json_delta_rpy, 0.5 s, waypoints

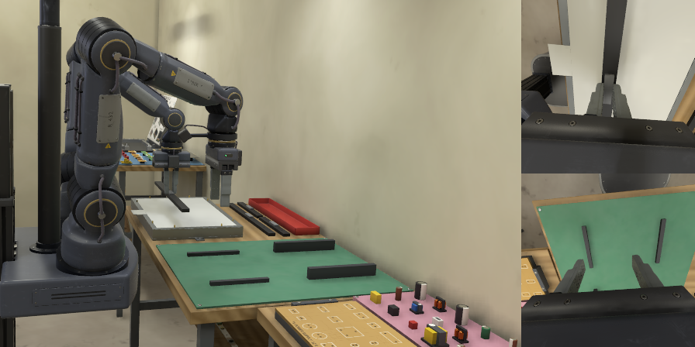R 338 -201 186, 1 0 -100, 1 100 0, 72. L 340 331 103, 1 0 -100, 100 -1 1, 13. Base. Camera -71 -1522 465, 35 92 -15, 94 -35 6

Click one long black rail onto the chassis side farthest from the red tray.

{"right": {"position": {"x": 0.0, "y": -0.1, "z": 0.0}}, "left": {"position": {"x": -46.3, "y": -0.4, "z": -0.2}, "rotation": {"roll": 0.1, "pitch": 0.5, "yaw": 0.0}, "grip": 0.00}}
